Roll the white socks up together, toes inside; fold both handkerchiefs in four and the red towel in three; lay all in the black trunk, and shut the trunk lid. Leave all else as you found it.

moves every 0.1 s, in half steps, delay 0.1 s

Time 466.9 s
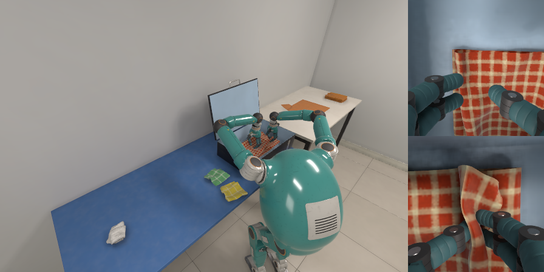C534 R642743590509599508565500424000t500492646i512507648m488507648e694664544 L590723543500600500436500576025t500522645i512479646m488479646e524659507

R512506486
R509510491
R504518497
R499520502
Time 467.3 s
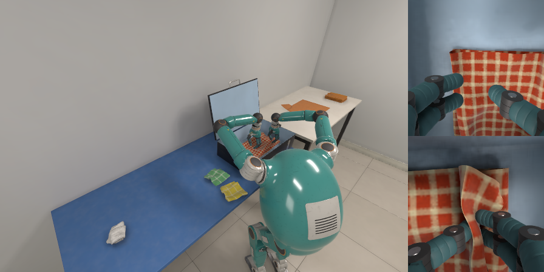C534 R644745588509599508565500424000t500492646i512507648m488507648e697664543 L590723543500600500436500576025t500522645i512479646m488479646e524659507

hold
R500504500
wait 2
Rt500534477m500472483
Rt500524485i500481489m500481489
Rt500504495i500499496m500499496
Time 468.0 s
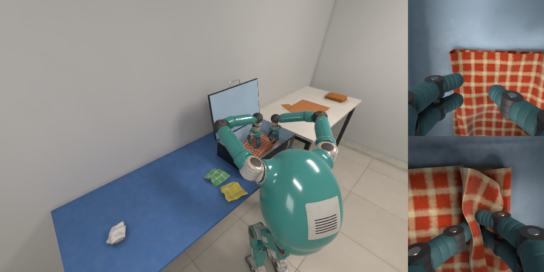C534 R644747588509599508565500424000t500492646i512507648m488507648e697665544 L590723543500600500436500576025t500522645i512479646m488479646e524659507

Rt500488500i500512499m500512499
Rt500485501i500514500m500514500
Rt500485502i500514501m500513501
Rt500494500i500506500m500506500
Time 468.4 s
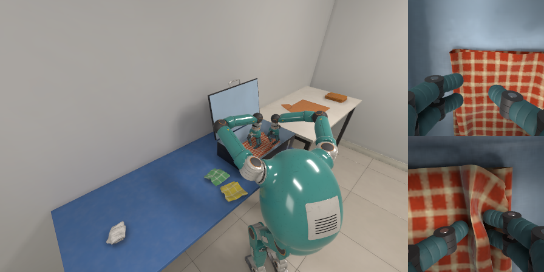C534 R644747588509599508565500424020t500481645i512518646m488518646e697665544 L590723543500600500436500576025t500522645i512479646m488479646e524659507

Rt500499500m500501500
R500498500
R500486500
R500472500
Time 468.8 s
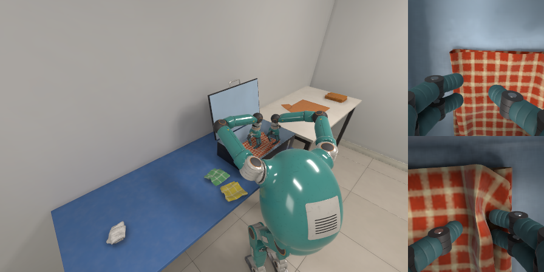C534 R644746588509599508565500424027t500477646i512521646m488521646e697665544 L590723543500600500436500576025t500522645i512479646m488479646e524659507

R499464497
R497460496t500496500i500504500m500505500e498476495
R493454496t500493500i500507500m500507500
R487444495t500494500
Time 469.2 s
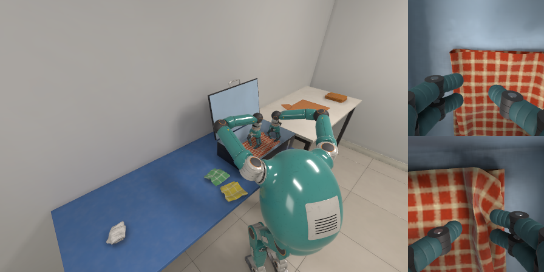C534 R644739587509599508565500424031t500476646i512523646m488523647e698662542 L590723543500600500436500576025t500522645i512479646m488479646e524659507

R479432496
R476426494
R474424493
R474428493
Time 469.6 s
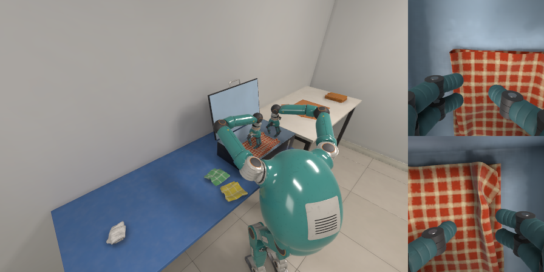C534 R639722586509599508565500424040t500471646i512528646m488528647e695655541 L590723543500600500436500576025t500522645i512479646m488479646e524659507

R484454496
R495484497
hold
hold
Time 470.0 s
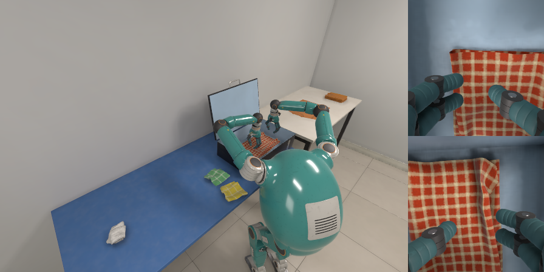C534 R636716585509599508565500424040t500471646i512528646m488528647e693652541 L590723543500600500436500576025t500522645i512479646m488479646e524659507

R487472491495508504500t500496500i500504500m500504500 L488454489t500505500i500495500m500495500
R474444480493518510500e490476493 L473410479t500507500i500493500m500493500
R468432474494522512500e489468490 L465394473
R466438473493522510500 L461404471500502500500
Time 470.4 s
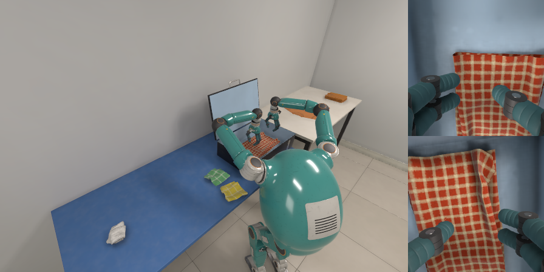C534 R633708583505600504558500419046t500468646i512531646m488531647e692650540 L586710540500600500436500576035t500527645i512474646m488475646e522655504

R458450473494526508500 L450422470500504500500m500498500
R445466471496532507500 L434444466497508501500t500501500
R432478467498538504500 L414466462497512501500
R424488465500542500500 L402480458500514500500
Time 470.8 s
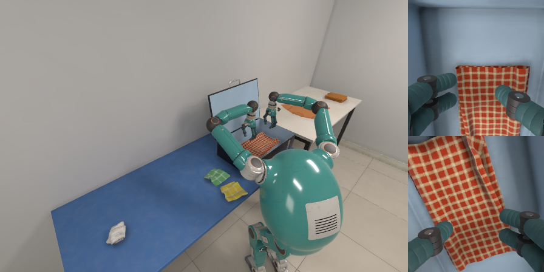C534 R621698575500600500536500407048t500467646i512532646m488532647e685644539 L571695532500600500440500580039t500529645i512472646m488472646e509648491

R419494465500544500500 L396490457500514500500e427506419
R419496465500544500500 L394492456500514500500
R419496465502546501500e435482491 L396492457499516502500
R420496463502546501500e432480487 L396494457499516502500
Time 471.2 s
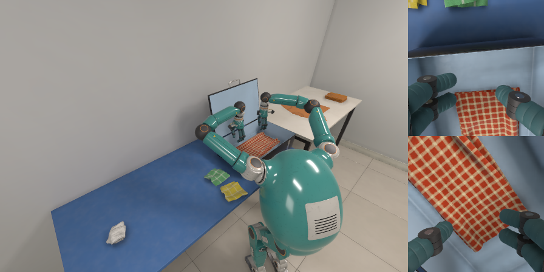C534 R605697569500600500508500400048t500467646i512532646m488532647e675642539 L551693523501600501448500585040t500529645i512472646m488472646e498649478

R423498462500544500500 L395494454500514500500
R424500460500544500500 L397494451500514500500
R428502456501544503500 L402496446499512502500
R435506452501542503500 L404498441499510502500
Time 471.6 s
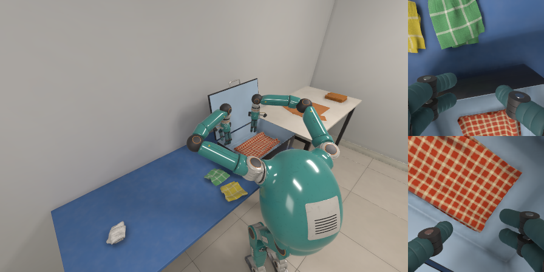C534 R588697560500600500474500403048t500467646i512532646m488532647e660639536 L529691513501600501457500591040t500529645i512472646m488472646e487653458

R438512450500542500500 L407498436499510502500
R436512449500542500500 L408500434499510502500
R439514448502542501500 L408502434500510500500
R440514446502540501500 L408500434500510500500
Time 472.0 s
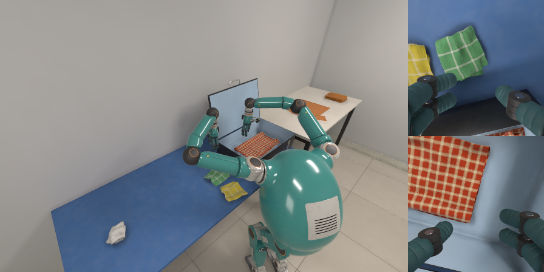C534 R573699548500600500442500418048t500467646i512532646m488532647e646638531 L506691497501600500465500594040t500529645i512472646m488472646e483658431

R440512446499540502500 L409500432499510502500
R439512448499542502500 L408500434499510502500e512516425
R439514448500542500500 L408500434500508500500e513520432
R443514450500538500500 L415500438500508500500e517508441
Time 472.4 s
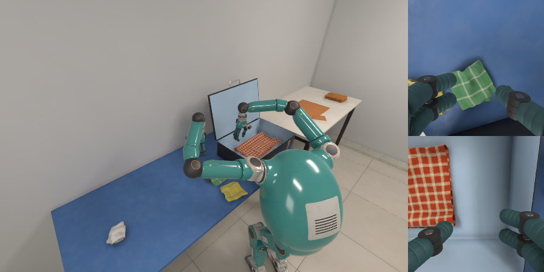C534 R562702538500600500423500437048t500467646i512532646m488532647e637638526 L489691484501600500471500596040t500529645i512472646m488472646e485660417

R466508471502524501500 L446502461499506502500e514498464
R489502490 L482500486
hold
hold
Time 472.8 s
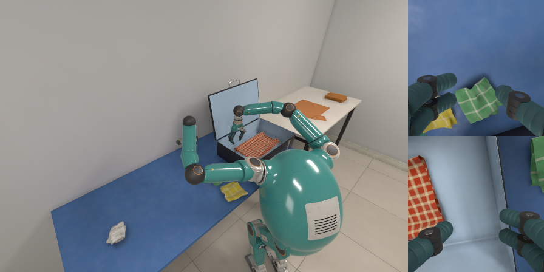C534 R556703532500600501414501449048t500467646i512532646m488532647e629639521 L480691477500600500474500597040t500529645i512472646m488472646e488661409

R500500500
hold
B499502503
L499500502 B495508511
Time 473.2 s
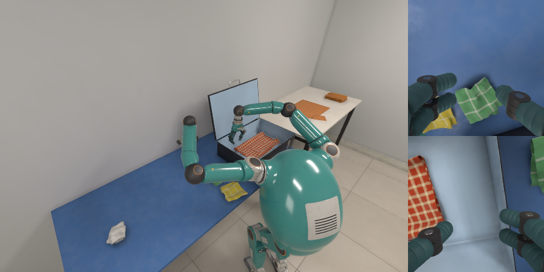C534 R556703532500600500414500448048t500467646i512532646m488532647e629639521 L480691477500600500474500597040t500529645i512472646m488472646e488661409

B489516521
R496500495500500500500 B483523531
B479528539
B477530543
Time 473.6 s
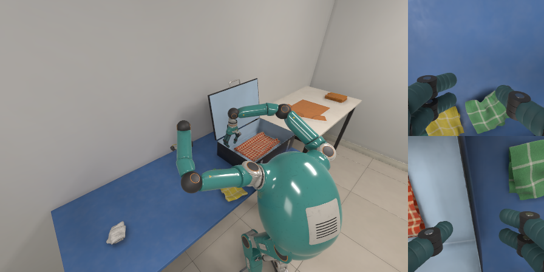C534 R543703520500600500418500442048t500467646i512532646m488532647e619639516 L471691460500600500467500594040t500529645i512472646m488472646e485661396

B478529542
B480526537
B484521530
B490514520
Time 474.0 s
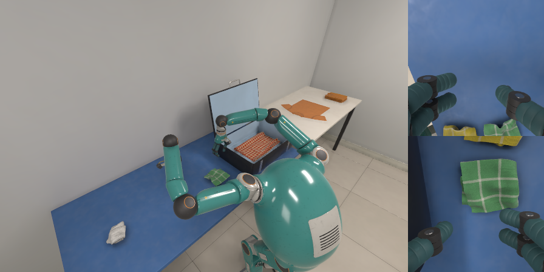C534 R523703497500600500426500433048t500467646i512532646m488532647e600639502 L459691429500600500456500590040t500529645i512472646m488472646e481661366

B496506509
hold
hold
hold
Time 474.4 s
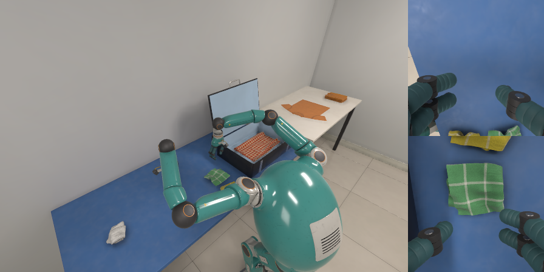C534 R520703493500600500427500431048t500467646i512532646m488532647e594639498 L458691423500600500454500589040t500529645i512472646m488472646e480661358

hold
hold
R500500500
hold
hold
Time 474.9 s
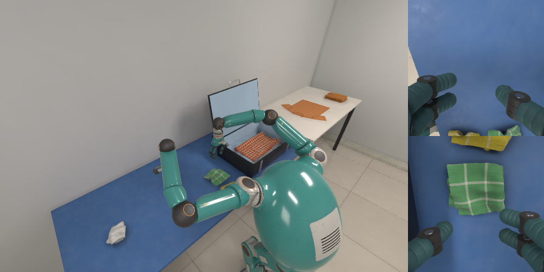C534 R520703493500600500427500431048t500467646i512532646m488532647e594639498 L457691423500600500454500589040t500529645i512472646m488472646e480661358

R492542494
R485584485500498500500
R482604482500496500500
R480600483500496500500
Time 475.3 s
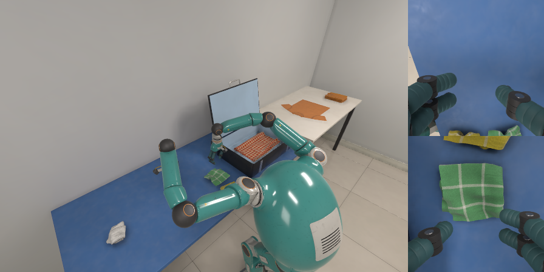C534 R518715491500600500428500430048t500467646i512532646m488532647e592643498 L457691423500600500454500589040t500529645i512472646m488472646e480661358

R482600482
R483592485500498500500
R489558490
R496520495
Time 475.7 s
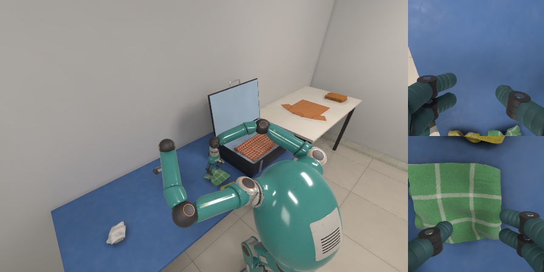C534 R514736487501600500430500429048t500467646i512532646m488532647e584655497 L457691423500600500454500589040t500529645i512472646m488472646e480661358

hold
hold
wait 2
R501500503
hold
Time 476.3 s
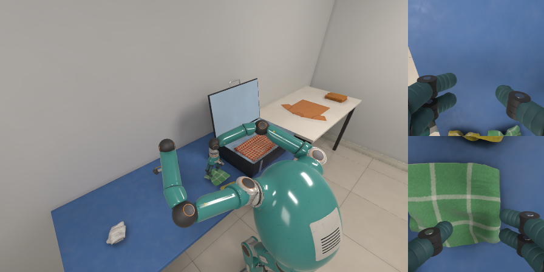C534 R514736487500600500430500429048t500467646i512532646m488532647e584655497 L457691423500600500454500589040t500529645i512472646m488472646e480661358

hold
hold
R500524500
R500546500
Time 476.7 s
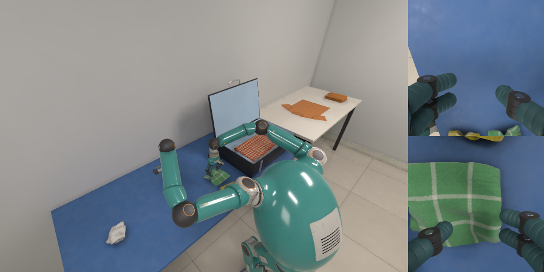C534 R514736487500600500429500429048t500467646i512532646m488532647e585655497 L457691423500600500454500589040t500529645i512472646m488472646e480661358

R500554500
R498546499
R500540500
R500532500
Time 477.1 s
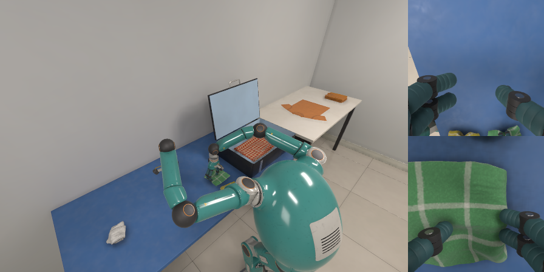C534 R514747487500600500430500429048t500467646i512532646m488532647e583661498 L457691423500600500454500589040t500529645i512472646m488472646e480661358

R500520500
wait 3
R500504500i500500501
R500506500t500504500i500496501m500496500
Rt500505500m500495500
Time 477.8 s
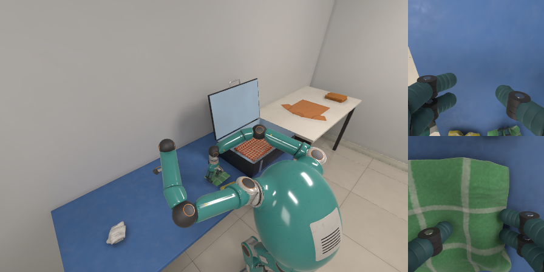C534 R514750487500600500429500429047t500467645i512531647m488531647e582663498 L458691423500600500454500589040t500529645i512472646m488472646e480661358

R500506500500498500500i500495500m500495500
Rt500505500i500495500m500495500
Rt500505500i500495500m500495500
Rt500505500i500495500m500495500
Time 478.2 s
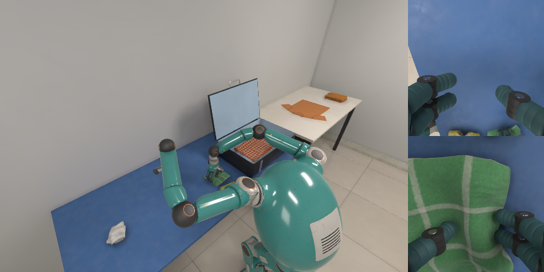C534 R514750487500600500430500429038t500472645i512527647m488526647e582663498 L458691423500600500454500589040t500529645i512472646m488472646e480661358

Rt500505500i500495500m500495500
Rt500505500i500495500m500495500
Rt500505500i500495500m500495500
Rt500505500i500495500m500495500
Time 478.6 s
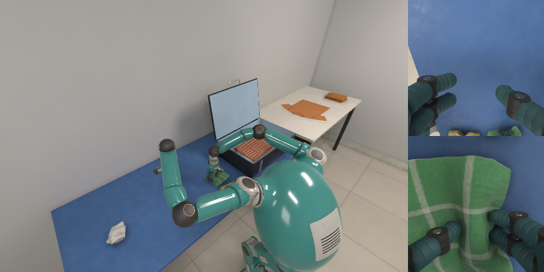C534 R514750488500600500430501429027t500476645i512521646m488520647e582663498 L458691423500600500454500589040t500529645i512472646m488472646e480661358

Rt500505500i500495500m500495500
Ri500495500m500495500
Rt500504500i500495500m500495500
Rt500504500i500495500m500494500
